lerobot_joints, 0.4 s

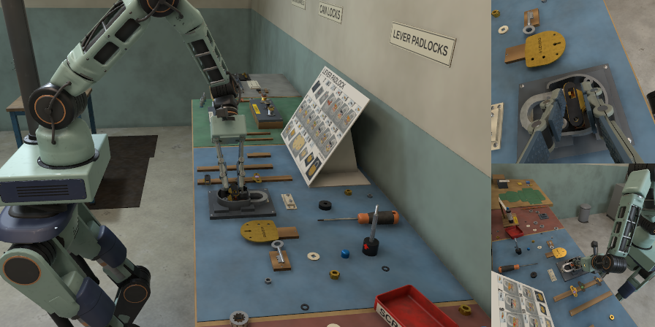R joints 7 40 32 115 -66 74 -24, 453 -53 68, 2 -71 -71, -100 -4 0, 25. Torso joints 363. Base. Camera 362 -1042 590, 11 90 -43, 99 -12 1
{"j1.pos": 6.9, "j2.pos": 39.7, "j3.pos": 31.9, "j4.pos": 114.8, "j5.pos": -65.7, "j6.pos": 73.8, "j7.pos": -24.4, "grip.pos": 18, "t1.pos": 363.0, "forward.pos": 0.0, "left.pos": 0.0, "turn_left.pos": 0.0}

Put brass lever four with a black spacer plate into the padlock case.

{"j1.pos": 7.0, "j2.pos": 39.7, "j3.pos": 31.7, "j4.pos": 115.0, "j5.pos": -66.0, "j6.pos": 73.7, "j7.pos": -24.2, "grip.pos": 16, "t1.pos": 363.0, "forward.pos": 0.0, "left.pos": -0.2, "turn_left.pos": 0.0}
